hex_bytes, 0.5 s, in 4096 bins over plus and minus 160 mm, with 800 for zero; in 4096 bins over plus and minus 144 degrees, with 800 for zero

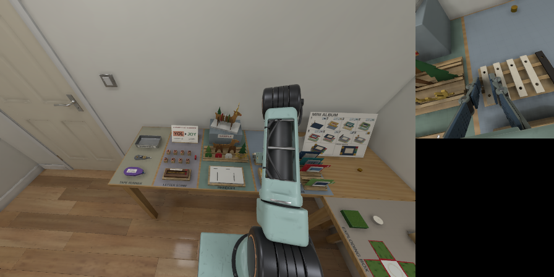R 331 743 570, 3 77 64, 100 1 -5, 23. Base. Camera 780, 0 71 71, 100 0 0

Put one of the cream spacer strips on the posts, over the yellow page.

7FF803836800800800EF7800800800
